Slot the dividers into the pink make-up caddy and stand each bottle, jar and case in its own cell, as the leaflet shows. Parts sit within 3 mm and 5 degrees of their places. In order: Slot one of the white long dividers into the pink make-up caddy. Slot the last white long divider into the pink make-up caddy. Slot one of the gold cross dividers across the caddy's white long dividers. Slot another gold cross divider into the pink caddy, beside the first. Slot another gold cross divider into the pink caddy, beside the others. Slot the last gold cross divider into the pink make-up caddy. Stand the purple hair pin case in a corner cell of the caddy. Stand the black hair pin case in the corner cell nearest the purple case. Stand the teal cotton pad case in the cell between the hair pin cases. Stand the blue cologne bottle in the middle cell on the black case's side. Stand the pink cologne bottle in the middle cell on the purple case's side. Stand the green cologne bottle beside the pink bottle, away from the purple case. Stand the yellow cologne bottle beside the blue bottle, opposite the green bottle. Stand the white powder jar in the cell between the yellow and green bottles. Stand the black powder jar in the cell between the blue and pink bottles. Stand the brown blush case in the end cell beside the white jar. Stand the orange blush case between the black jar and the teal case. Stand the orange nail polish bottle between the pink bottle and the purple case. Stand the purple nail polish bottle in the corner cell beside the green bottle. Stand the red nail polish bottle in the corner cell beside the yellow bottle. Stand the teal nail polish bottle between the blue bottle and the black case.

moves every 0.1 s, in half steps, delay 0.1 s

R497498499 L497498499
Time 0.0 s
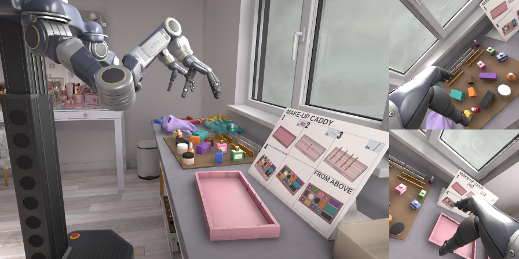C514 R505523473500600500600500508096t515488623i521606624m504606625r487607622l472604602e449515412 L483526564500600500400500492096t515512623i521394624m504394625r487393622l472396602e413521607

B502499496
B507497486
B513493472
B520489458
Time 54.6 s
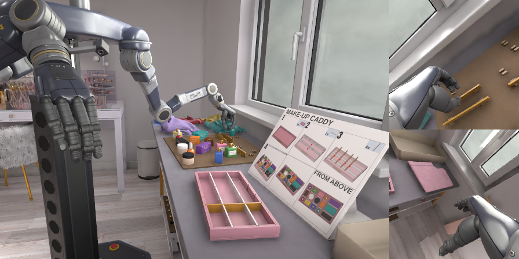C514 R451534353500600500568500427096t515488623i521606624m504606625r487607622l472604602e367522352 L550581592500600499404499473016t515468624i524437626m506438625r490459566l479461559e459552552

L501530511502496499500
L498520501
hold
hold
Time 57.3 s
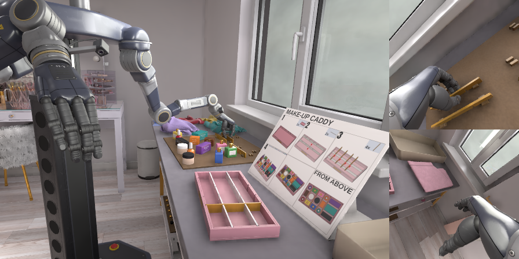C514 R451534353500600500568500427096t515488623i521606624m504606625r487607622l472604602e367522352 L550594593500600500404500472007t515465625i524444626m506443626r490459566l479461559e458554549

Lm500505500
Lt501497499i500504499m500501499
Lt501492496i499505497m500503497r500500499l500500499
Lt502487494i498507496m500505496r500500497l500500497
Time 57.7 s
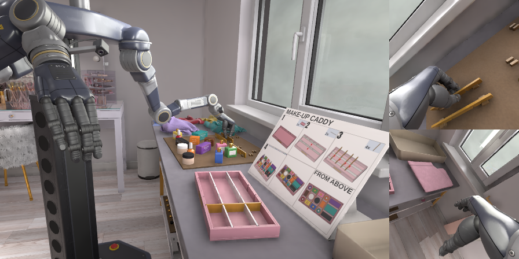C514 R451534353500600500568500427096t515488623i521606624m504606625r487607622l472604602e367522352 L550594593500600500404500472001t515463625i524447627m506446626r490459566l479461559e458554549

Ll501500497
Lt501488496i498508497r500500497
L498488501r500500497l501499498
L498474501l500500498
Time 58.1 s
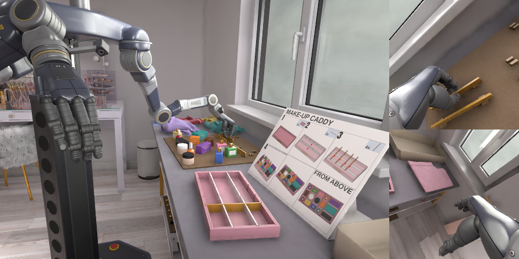C514 R451534353500600500568500427096t515488623i521606624m504606625r487607622l472604602e367522352 L550594593500600500404500472000t515461624i524447626m507446625r490460562l479461556e458554549

L498452501r500500497l500500498e499490516
L497434499l500500498
L496422493500502500500r500499497l500499498
L496420484498506501500
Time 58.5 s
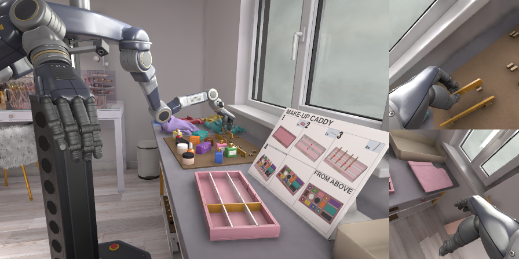C514 R451534353500600500568500427096t515488623i521606624m504606625r487607622l472604602e368522352 L550585593500600501404500472000t515461624i524447626m507446625r490460559l479461554e458553551

L492434462498512501500
L487454435500518500500t502488496r499499498l500499499
L483474408500526500500
L479488387498534501500e478524475
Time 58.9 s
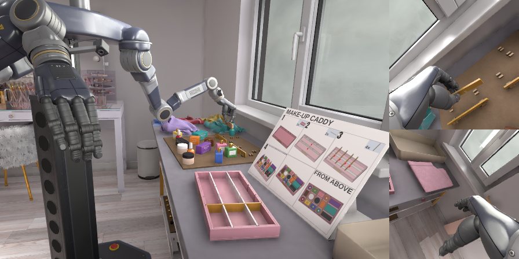C514 R451534353500600500568500427096t515488623i521606624m504606625r487607622l472604602e368522352 L549571584500600501402500480000t515461624i524447626m507446625r490458557l479459552e459552552

L476496378497536499500e478524471
L476500376497536499500e482524464
L476500376498538501500e487522464
L475500374498538501500e490518467
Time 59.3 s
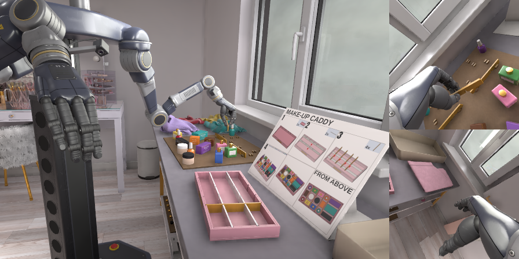C514 R451534353500600500568500427096t515488623i521606624m504606625r487607622l472604602e368522352 L544569558501600500400501506000t515461624i524447626m507446625r490458556l478459551e454558545

L477500375498538501500
L477500375497538499500
L476500376496536500500
L476500378498536501500
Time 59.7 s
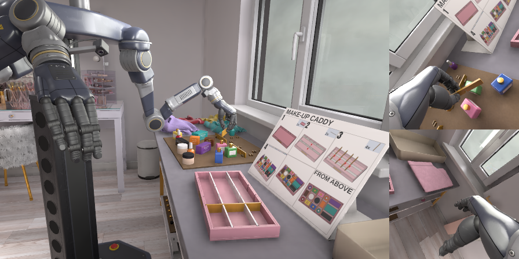C514 R451534353500600500568500427096t515488623i521606624m504606625r487607622l472604602e368522352 L538569526501600499408501538000t515461624i524447626m507446625r490458556l478459551e452562536

L478502377498536501500e506504486
L480504376497536499500e511502490
L483508377497536499500e518500491
L485512377497536499500e525498492
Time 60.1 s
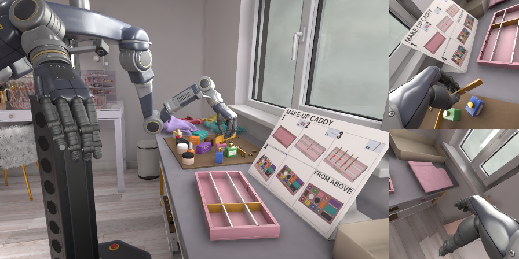C514 R451534353500600500568500427096t515488623i521606624m504606625r487607622l472604602e367522352 L534570501500600498420501560000t515461624i524447626m507446625r490458556l478459551e453563533

L488514378497536499500e533494495
L487518377497536499500e542490495
L487518377498536496500e550486493
L488516378498536496500
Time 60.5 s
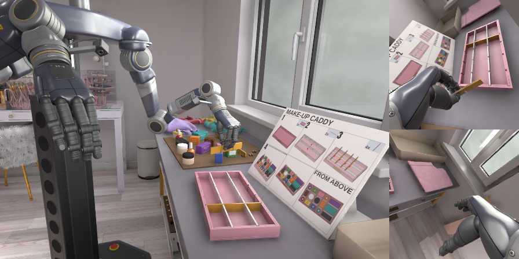C514 R451534353500600500568500427096t515488623i521606624m504606625r487607622l472604602e367522352 L531573473500600497440502580000t515461624i524447626m507446625r490458556l478459551e461561532

L490516377497536499500
L490518377497536499500
L491518379496536497500
L491518384496534497500
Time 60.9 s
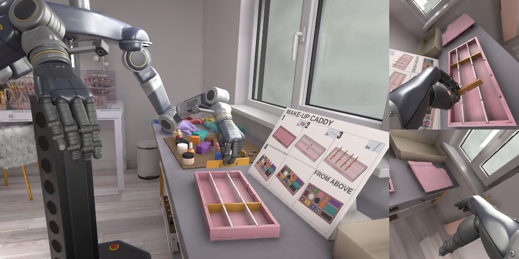C514 R451534353500600500568500427096t515488623i521606624m504606625r487607622l472604602e367522352 L528577445500600497465502593000t515461624i524447626m507446625r490458556l478459551e476556527

L491518402496528497500
L494518425496522497500
L497516454496512497500
L500512478497506499500
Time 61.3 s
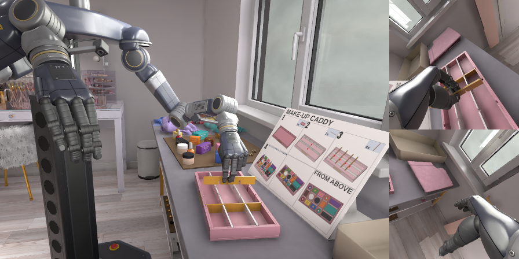C514 R451534352500600500568500427096t515488623i521606624m504606625r487607622l472604602e367522352 L526582423500600497487503599000t515461624i524447626m507446625r490458556l478459551e488551516

L502506495
hold
hold
hold
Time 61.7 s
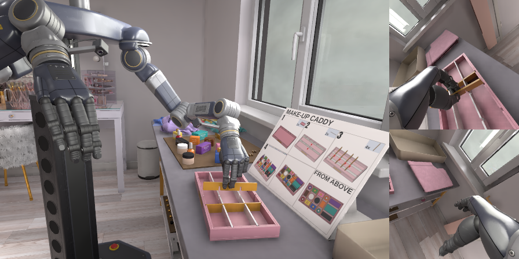C514 R450534353500600500568500427096t515488623i521606624m504606625r487607622l472604602e367522352 L526584420500600496490504599000t515461624i524447626m507446625r490458556l478459551e489550514

hold
L498500501
L498502501499498498500
L498506501500494496500t503488496m499505498r500499499l500499499e496502506
L497510504500494496500
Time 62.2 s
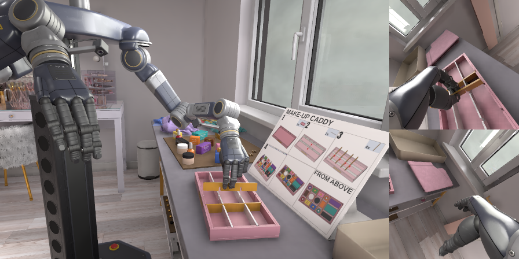C514 R451534353500600500568500427096t515488623i521606624m504606625r487607622l472604602e367522352 L526584420501600495489505599000t515461624i524447626m507446625r490458556l478459551e488551514

L497510504498494496500
L499506503
L499504503
L499504503
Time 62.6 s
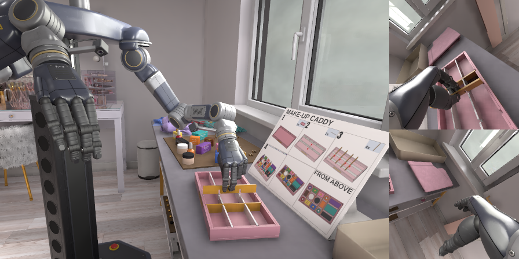C514 R450534353500600500568500427096t515488623i521606624m504606625r487607622l472604602e367522352 L526586420504600495485506599000t515461624i524447626m506446625r490457555l478458550e486552515

L500502504
L500502504
L498502501
L499500498
